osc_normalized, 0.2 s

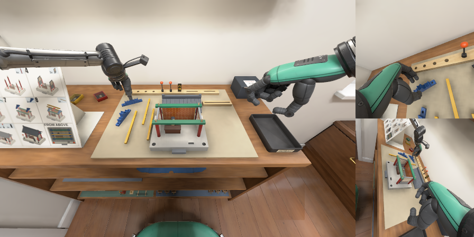R 418 -219 188, 1 1 -100, 64 77 1, 17, tips 17 25 107, 17 70 108, 6 44 74, -10 40 66, -21 39 59. L 659 228 64, 0 0 -100, -91 -42 0, 30, tips 15 -25 125, 24 -69 126, 6 -69 125, -10 -40 66, -21 -39 60. Base. Head 0 33. Camera 195 0 392, 68 0 -73, 0 -100 0

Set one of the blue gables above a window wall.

[0.000, 0.000, 0.000, 0.000, 0.000, 0.000, 0.65, 0.000, 0.000, 0.000, 0.000, 0.000, 0.000, 0.000, 0.000, 0.000, 0.000, 0.000, 0.000, 0.000, 0.000, 0.000, -0.005, 0.000, -0.063, 0.007, 0.000, -0.007, 0.38, 0.000, 0.000, 0.000, 0.000, 0.000, 0.000, 0.000, 0.000, 0.000, 0.000, 0.000, 0.000, 0.000, 0.000, 0.000, 0.000, 0.000, 0.000, 0.000, 0.000]
